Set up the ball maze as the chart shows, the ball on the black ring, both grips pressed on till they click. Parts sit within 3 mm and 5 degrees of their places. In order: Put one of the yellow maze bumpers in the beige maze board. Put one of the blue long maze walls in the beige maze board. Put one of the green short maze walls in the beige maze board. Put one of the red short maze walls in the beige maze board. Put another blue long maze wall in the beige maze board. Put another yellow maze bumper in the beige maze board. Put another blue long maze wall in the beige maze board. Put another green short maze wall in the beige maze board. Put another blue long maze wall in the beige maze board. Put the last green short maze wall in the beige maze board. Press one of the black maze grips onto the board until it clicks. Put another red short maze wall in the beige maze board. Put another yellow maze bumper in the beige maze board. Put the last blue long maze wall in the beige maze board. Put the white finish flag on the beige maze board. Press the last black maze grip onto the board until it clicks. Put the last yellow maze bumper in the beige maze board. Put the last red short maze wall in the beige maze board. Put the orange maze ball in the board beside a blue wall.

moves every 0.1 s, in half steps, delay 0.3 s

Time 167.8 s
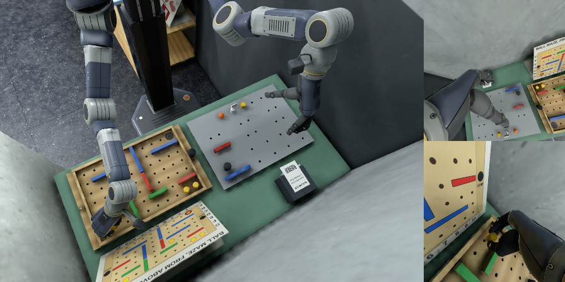C567 R434741258500600500429500429016t514530624i524560625m507561625r490543556l478542551e420694350 L560643327460591510441466573096t515512623i521394624m504394625r487393622l472396602e527630392

hold
R499500502
R497512501501500498500
R497524501499502497500
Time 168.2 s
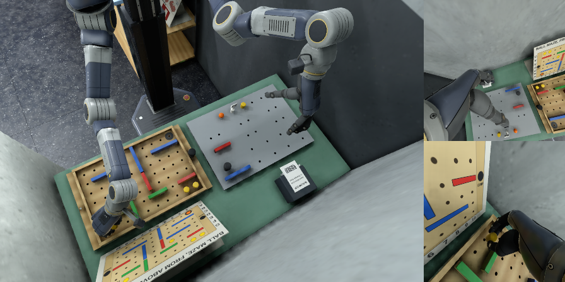C567 R434741258500600500429500429016t515530625i524561625m507561625r490543556l478542551e420694350 L560643327460591510441466573096t515512623i521394624m504394625r487393622l472396602e527630392

R497522501
R499514502
R501510503
R500514504
